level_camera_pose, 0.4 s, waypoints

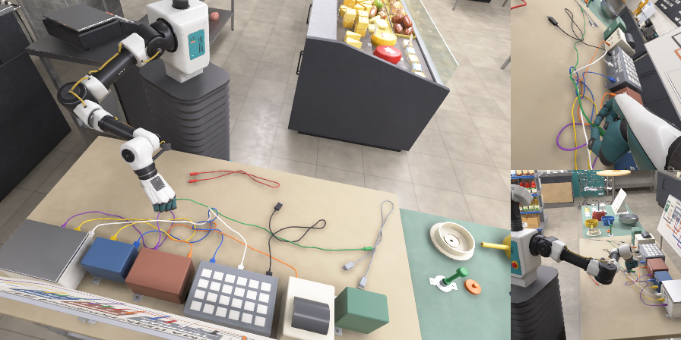R -256 819 525, -14 99 -8, 79 7 -61, 0, tips 18 37 106, 19 54 108, 7 44 67, -10 42 60, -21 40 55. Base. Camera 910, 5 75 66, 100 -7 0
R436705381486599492579507439000t500500500i500500500m500500500r500500500l500500500 B500500500

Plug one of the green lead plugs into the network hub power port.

Rt500502499i500497499l501499500 B487465483
